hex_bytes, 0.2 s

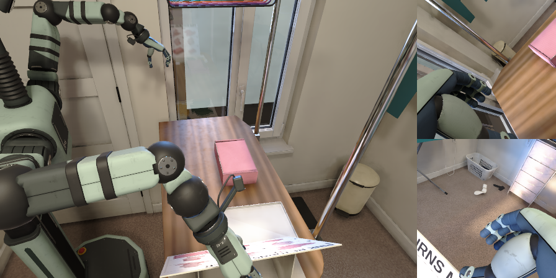R 86 487 237, 40 87 29, 38 13 -92, 44, tips 13 11 104, 17 68 105, 3 68 105, -10 68 102. L -212 386 1044, 1 100 0, -98 1 -22, 57, tips 13 -4 105, 18 -74 105, 3 -74 105, -10 -75 102. Base. Camera 1661, 1 60 80, 100 -1 0

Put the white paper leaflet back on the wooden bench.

80B80081080080080074F8008008008008008008008008008008008007FB7EB80A8008008004908008008008008008008008008008008008007FB802800
